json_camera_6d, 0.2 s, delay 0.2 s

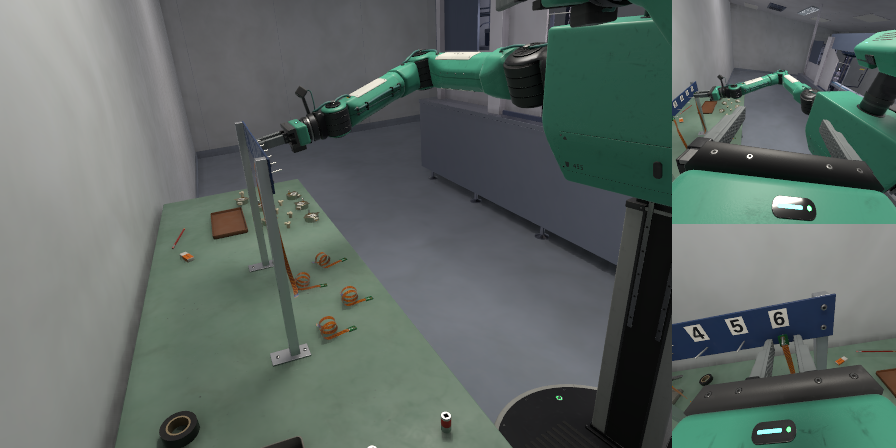R -193 -196 1098, -93 34 -16, -28 -35 89, 30. L 267 -282 546, -1 -30 96, 100 -9 -2, 110. Camera 596, -11 -91 -39
{"right": {"position": [-0.193, -0.196, 1.098], "rotation": [-0.247, -0.873, -0.420, -0.281, -0.350, 0.893], "gripper": 0.030}, "left": {"position": [0.267, -0.282, 0.546], "rotation": [-0.097, -0.950, -0.295, 0.995, -0.094, -0.022], "gripper": 0.110}}

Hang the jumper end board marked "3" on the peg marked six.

{"right": {"position": [-0.184, -0.200, 1.100], "rotation": [-0.245, -0.873, -0.421, -0.282, -0.351, 0.893], "gripper": 0.030}, "left": {"position": [0.267, -0.282, 0.546], "rotation": [-0.095, -0.950, -0.296, 0.995, -0.093, -0.022], "gripper": 0.110}}
